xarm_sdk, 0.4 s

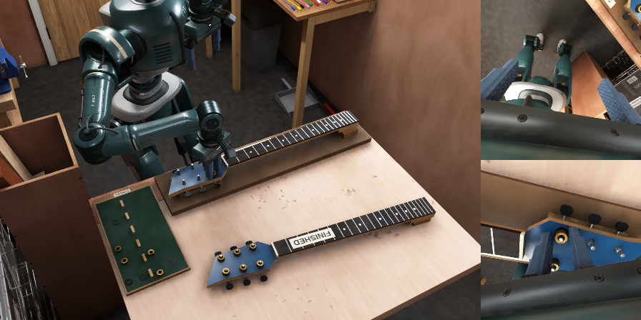R 456 -258 1033, 0 0 -100, -7 -100 0, 24. L 284 -52 1245, 0 0 -100, 0 -100 0, 110. Base. Camera 1033 -986 2036, -38 58 -72, 83 56 0
right.set_servo_cartesian([456.1, -258.4, 1033.5, -180.0, -0.1, -3.9])
right.set_gripper_position(185)
left.set_servo_cartesian([284.3, -51.7, 1244.6, 180.0, 0.0, 0.1])
left.set_gripper_position(850)
base.move(0.0, 0.0, 0.0)

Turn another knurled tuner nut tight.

right.set_servo_cartesian([456.4, -258.4, 1033.1, -180.0, 0.1, 15.2])
right.set_gripper_position(82)
base.move(0.2, 0.1, 0.0)
